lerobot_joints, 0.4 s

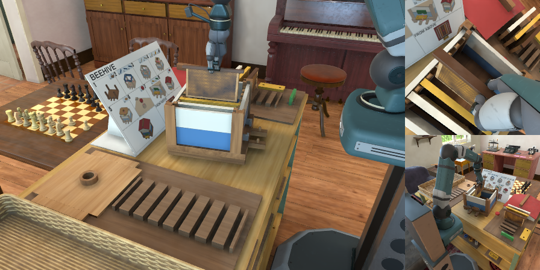R joints -11 20 97 63 94, 547 129 264, -7 60 -80, 9 -79 -60, 0, tips 24 77 97, 22 118 118, 5 40 64. Torso joints 634. Base. Camera 192 964 611, 35 -77 -53, -91 -42 0
{"j1.pos": -11.1, "j2.pos": 20.0, "j3.pos": 96.6, "j4.pos": 63.4, "j5.pos": 94.4, "grip.pos": 0, "thumb_x.pos": 23.8, "thumb_y.pos": 77.1, "thumb_z.pos": 96.8, "index_x.pos": 22.3, "index_y.pos": 118.4, "index_z.pos": 118.1, "middle_x.pos": 5.3, "middle_y.pos": 40.4, "middle_z.pos": 64.2, "t1.pos": 634.0, "forward.pos": 0.0, "left.pos": 0.0, "turn_left.pos": 0.0}

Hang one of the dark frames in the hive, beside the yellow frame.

{"j1.pos": -12.4, "j2.pos": 24.3, "j3.pos": 101.2, "j4.pos": 54.3, "j5.pos": 95.8, "grip.pos": 0, "thumb_x.pos": 24.2, "thumb_y.pos": 80.2, "thumb_z.pos": 92.9, "index_x.pos": 22.0, "index_y.pos": 114.1, "index_z.pos": 120.3, "middle_x.pos": 5.3, "middle_y.pos": 40.4, "middle_z.pos": 63.5, "t1.pos": 634.1, "forward.pos": 0.1, "left.pos": 0.0, "turn_left.pos": 0.0}
